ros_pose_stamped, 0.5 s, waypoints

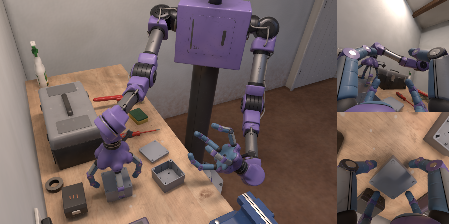R 783 -265 60, 0 0 -100, 85 52 0, 123, tips 0 -71 179, 72 0 178, 0 72 178, -72 0 178. L 636 37 186, 7 -81 58, -48 49 73, 123, tips 0 72 179, 71 0 179, 0 -71 179, -71 0 179. Camera 1412 18 887, -79 -12 -60, -19 98 4
right_pose: {position: {x: 0.7835, y: -0.2653, z: 0.0602}, orientation: {x: -0.489, y: -0.872, z: -0.001, w: 0.001}}
right_gripper: {position: 0.1233}
right_thumb: {thumb_x: 0.0000, thumb_y: -0.0713, thumb_z: 0.1787}
right_index: {index_x: 0.0717, index_y: 0.0000, index_z: 0.1784}
right_middle: {middle_x: 0.0000, middle_y: 0.0716, middle_z: 0.1783}
right_ring: {ring_x: -0.0717, ring_y: 0.0000, ring_z: 0.1783}
left_pose: {position: {x: 0.6363, y: 0.0369, z: 0.1857}, orientation: {x: 0.448, y: -0.084, z: 0.234, w: 0.859}}
left_gripper: {position: 0.1234}
left_thumb: {thumb_x: 0.0000, thumb_y: 0.0716, thumb_z: 0.1786}
left_index: {index_x: 0.0714, index_y: 0.0000, index_z: 0.1786}
left_middle: {middle_x: 0.0000, middle_y: -0.0714, middle_z: 0.1786}
left_ring: {ring_x: -0.0714, ring_y: 0.0000, ring_z: 0.1786}

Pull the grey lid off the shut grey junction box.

right_pose: {position: {x: 0.7835, y: -0.2655, z: 0.0607}, orientation: {x: -0.488, y: -0.873, z: -0.001, w: -0.001}}
right_gripper: {position: 0.0980}
right_thumb: {thumb_x: 0.0000, thumb_y: -0.0577, thumb_z: 0.1787}
right_index: {index_x: 0.0583, index_y: 0.0000, index_z: 0.1784}
right_middle: {middle_x: 0.0000, middle_y: 0.0582, middle_z: 0.1784}
right_ring: {ring_x: -0.0583, ring_y: 0.0000, ring_z: 0.1784}
left_pose: {position: {x: 0.6362, y: 0.0369, z: 0.1857}, orientation: {x: 0.448, y: -0.084, z: 0.234, w: 0.859}}
left_gripper: {position: 0.1238}
left_thumb: {thumb_x: 0.0000, thumb_y: 0.0718, thumb_z: 0.1786}
left_index: {index_x: 0.0718, index_y: 0.0000, index_z: 0.1786}
left_middle: {middle_x: 0.0000, middle_y: -0.0718, middle_z: 0.1786}
left_ring: {ring_x: -0.0718, ring_y: 0.0000, ring_z: 0.1786}
